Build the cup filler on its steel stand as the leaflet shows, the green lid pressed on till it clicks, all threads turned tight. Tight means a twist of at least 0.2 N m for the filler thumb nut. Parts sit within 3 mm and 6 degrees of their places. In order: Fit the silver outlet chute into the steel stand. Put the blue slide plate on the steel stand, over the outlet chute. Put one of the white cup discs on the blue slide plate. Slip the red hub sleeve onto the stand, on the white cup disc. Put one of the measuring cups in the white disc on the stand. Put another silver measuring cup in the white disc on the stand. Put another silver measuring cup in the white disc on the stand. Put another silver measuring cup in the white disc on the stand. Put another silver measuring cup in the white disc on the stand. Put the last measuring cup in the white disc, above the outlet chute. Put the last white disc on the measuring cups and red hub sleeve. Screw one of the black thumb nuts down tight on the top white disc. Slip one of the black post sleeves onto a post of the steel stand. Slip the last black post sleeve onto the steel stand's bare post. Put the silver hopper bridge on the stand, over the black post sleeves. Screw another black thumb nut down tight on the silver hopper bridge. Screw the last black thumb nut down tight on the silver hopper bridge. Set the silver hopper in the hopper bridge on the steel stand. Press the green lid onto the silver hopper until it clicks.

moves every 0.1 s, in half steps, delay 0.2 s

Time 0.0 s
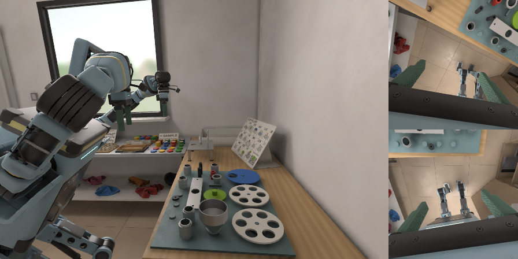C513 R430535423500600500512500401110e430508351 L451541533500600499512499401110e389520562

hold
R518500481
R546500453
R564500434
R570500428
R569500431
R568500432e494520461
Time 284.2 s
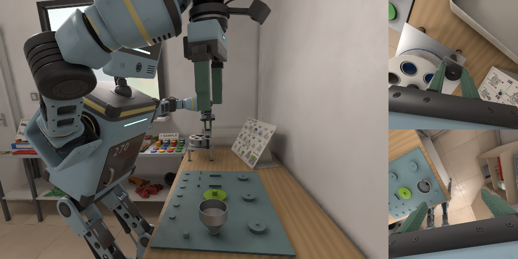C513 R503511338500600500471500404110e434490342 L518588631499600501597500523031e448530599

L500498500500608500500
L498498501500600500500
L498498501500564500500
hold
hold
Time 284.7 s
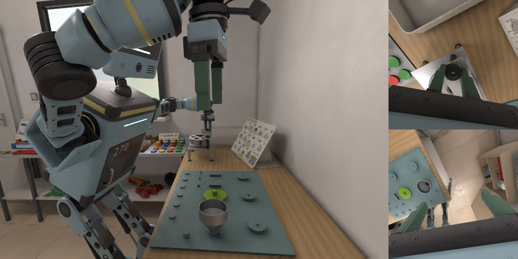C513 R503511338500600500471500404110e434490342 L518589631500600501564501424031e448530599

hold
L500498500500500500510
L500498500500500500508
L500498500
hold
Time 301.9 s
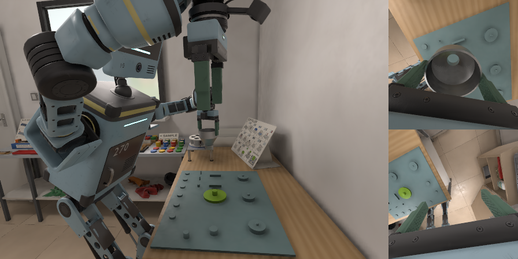C513 R503510338500600500471500404110e434490342 L512565507500600500578500438098e486529576

L506480604500492500500
L505480602500492500500
L506480601502494499500
L507480603502492499500
L506482604500492500500
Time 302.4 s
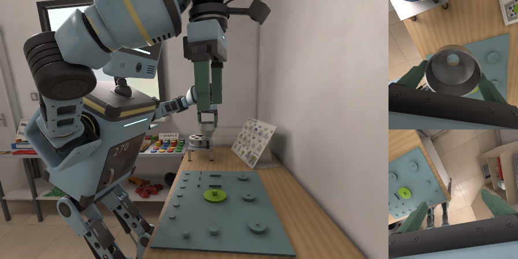C513 R503511338500600500471500404110e434490342 L513560532500600500582500443098e467530591

L506488604500494500500
L507496603502494499500
L507500603502492499500
L507502603500492500500
L506504604501492502500
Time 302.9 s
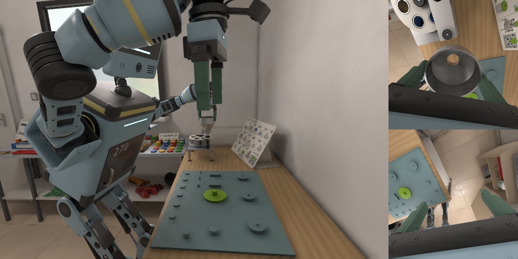C513 R503511338500600500471500404110e434490342 L514556564500600500586500448098e452531598

L507508603502492499500e479508509
L509518602502494499500e482508505
L507528595500494500500
L506538575500494500500
L506542549502496499500
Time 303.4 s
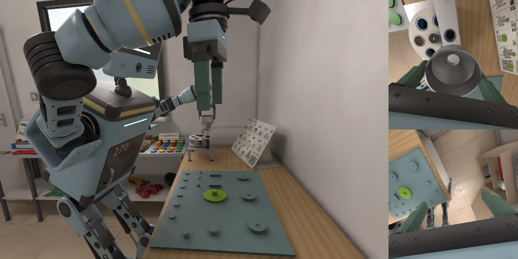C513 R503510338500600500471500404110e434490342 L516559592500600500589500454098e444531600

L504528524
hold
hold
hold
hold
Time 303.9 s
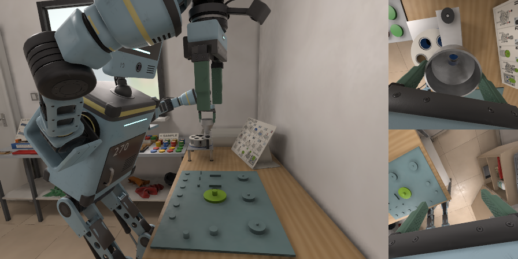C513 R503511338500600500471500404110e434490342 L516567604500600501590501457098e442531600

hold
hold
L501498497
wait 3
L501506502
L501512502
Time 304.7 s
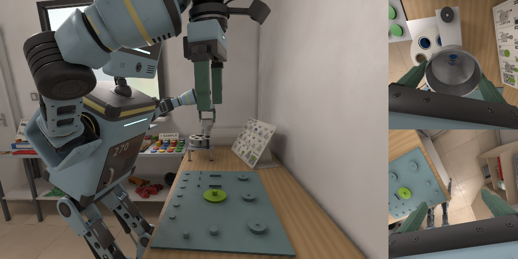C513 R503511338500600500471500404110e434490342 L516566604500600501590500457098e442531600

L500512500
L499508498
L500506500
L500508500
L500514500
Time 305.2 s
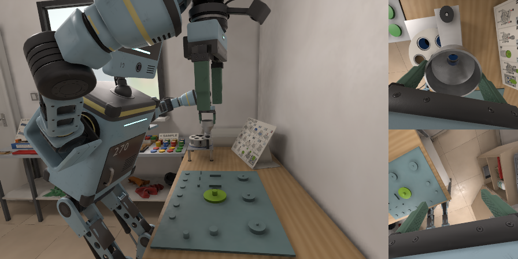C513 R503511338500600500471500404110e434490342 L516569604500600501590500457098e441531600

L500518500
L500514500
L499508498
L499504498
hold
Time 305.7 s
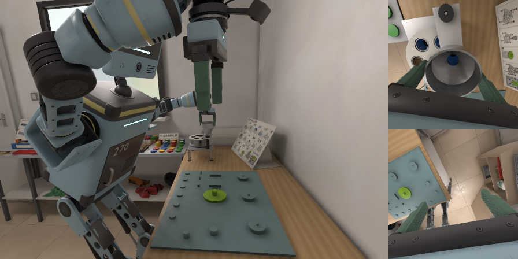C513 R503511338500600500471500404110e434490342 L516573604500600501590500457098e441531601

hold
L500502500498500501510
hold
L500502500500500500500
hold
L500484500
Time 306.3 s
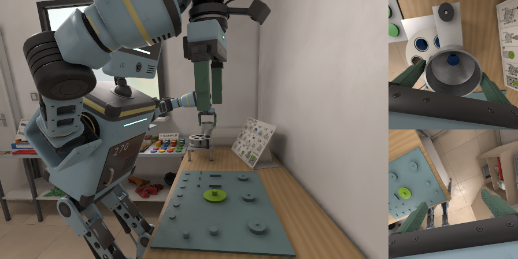C513 R503511338500600500471500404110e434490342 L516573604500600501590501457108e441531601

L500456500
L498432489
L498418471
L497434444
L498468416
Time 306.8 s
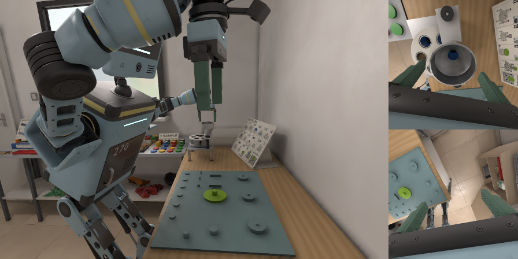C513 R503510338500600500471500404110e434490342 L516563602500600501590500457108e442531600

L497498400500498500488
L497518400
L497532400498500501487
L497542400
L498546401498500501490
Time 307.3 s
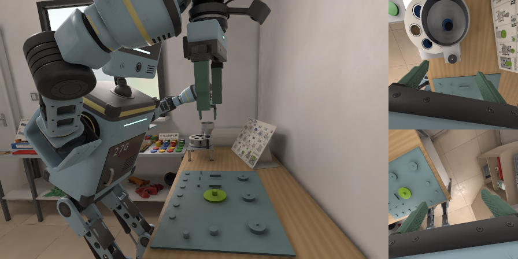C513 R503511338500600500471500404110e434490342 L516559579501600501591500458089e446530599

L497546404
L497544404500498500491
L496544402
L497544404498500501490
L497544404498500501500
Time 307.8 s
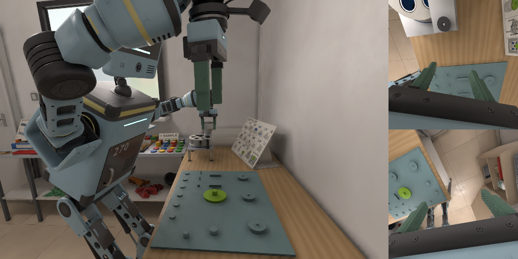C513 R503510338500600500471500404110e434490342 L516571552500600501591500459068e454531597

L497544404500500500490e561508470
L497544404
L499540403499498498492
L497544404
L497544404
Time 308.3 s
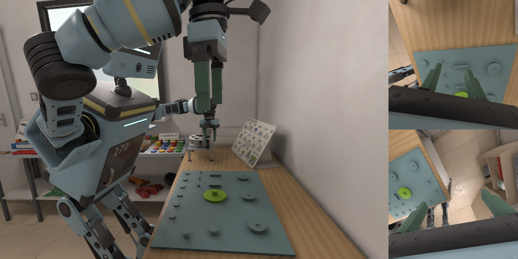C513 R503511338500600500471500404110e434490342 L515583525500600501591501459041e470534589

L497544404e563518440
L497542404e562518431
L499542403e559522426
L497544404
L497544404
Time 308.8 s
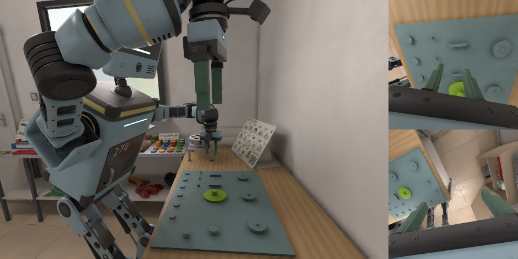C513 R503511338500600500471500404110e434490342 L515594501500600501591501459040e489540573

L497542404497498499500
L497542404
L498544406
L498546406500500500500
L498546416e517522417
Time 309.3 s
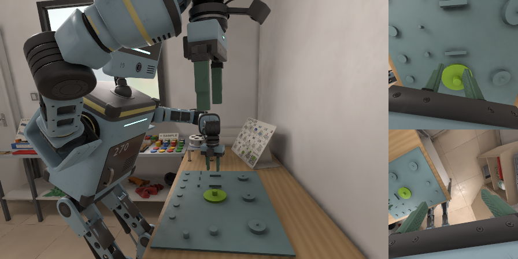C513 R503510338500600500471500404110e434490342 L515607472500600500592501460040e502548550

L497546433
L500534457
hold
hold
hold
